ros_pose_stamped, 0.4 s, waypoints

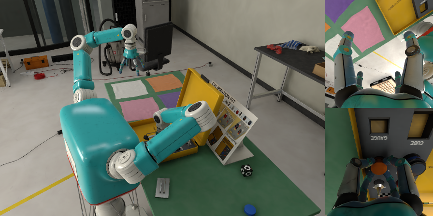R 320 -50 54, -1 0 -100, 83 57 0, 30, tips 0 -21 123, 21 0 123, 0 23 123, -22 0 123. L 350 334 358, 0 0 -100, 0 -100 0, 126, tips 0 73 123, 73 0 123, 0 -73 123, -73 0 123. Base. Camera -163 -861 952, 42 71 -56, 86 -52 -1
right_pose: {position: {x: 0.3195, y: -0.0500, z: 0.0540}, orientation: {x: -0.466, y: -0.885, z: 0.001, w: 0.002}}
right_gripper: {position: 0.0298}
right_thumb: {thumb_x: 0.0000, thumb_y: -0.0206, thumb_z: 0.1229}
right_index: {index_x: 0.0211, index_y: 0.0000, index_z: 0.1226}
right_middle: {middle_x: 0.0000, middle_y: 0.0227, middle_z: 0.1230}
right_ring: {ring_x: -0.0222, ring_y: 0.0000, ring_z: 0.1227}
left_pose: {position: {x: 0.3497, y: 0.3336, z: 0.3575}, orientation: {x: 1.000, y: 0.000, z: -0.001, w: 0.000}}
left_gripper: {position: 0.1261}
left_thumb: {thumb_x: 0.0000, thumb_y: 0.0727, thumb_z: 0.1231}
left_index: {index_x: 0.0728, index_y: 0.0000, index_z: 0.1231}
left_middle: {middle_x: 0.0000, middle_y: -0.0728, middle_z: 0.1231}
left_ring: {ring_x: -0.0728, ring_y: 0.0000, ring_z: 0.1231}
base: {forward: 0.0000, left: 0.0000, turn_left: 0.000}

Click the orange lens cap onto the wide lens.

right_pose: {position: {x: 0.3193, y: -0.0498, z: 0.0537}, orientation: {x: -0.466, y: -0.885, z: 0.001, w: 0.002}}
right_gripper: {position: 0.0413}
right_thumb: {thumb_x: 0.0000, thumb_y: -0.0273, thumb_z: 0.1232}
right_index: {index_x: 0.0278, index_y: 0.0000, index_z: 0.1228}
right_middle: {middle_x: 0.0000, middle_y: 0.0294, middle_z: 0.1232}
right_ring: {ring_x: -0.0281, ring_y: 0.0000, ring_z: 0.1229}
left_pose: {position: {x: 0.3497, y: 0.3336, z: 0.3575}, orientation: {x: 1.000, y: 0.000, z: 0.000, w: 0.000}}
